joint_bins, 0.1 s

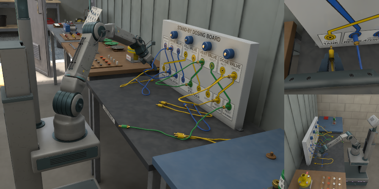R joints -44 35 -18 79 -20 36 48, 690 308 103, 64 -3 -77, -5 -100 0, 14. Torso joints 331. Base. Camera -188 -1175 604, 44 82 -37, 89 -46 4

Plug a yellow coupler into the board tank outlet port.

128 128 128 128 128 128 128 0 128 128 128 128
